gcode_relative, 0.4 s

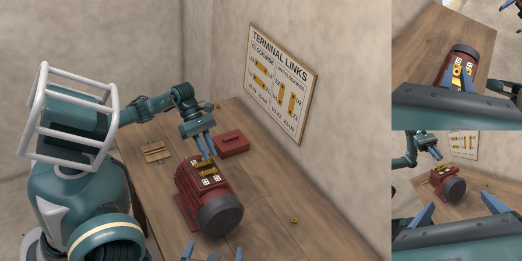R 297 -291 229, 57 75 -34, 81 -58 7, 110. L 425 14 245, 14 -69 -71, -98 -21 1, 18. Base. Camera 37 -758 1074, 31 70 -65, 92 -40 0

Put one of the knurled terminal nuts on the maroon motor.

T2 G91 G1 X1.9 Y-8.0 Z-5.2 A0.0 B0.0 C0.0 S0.0
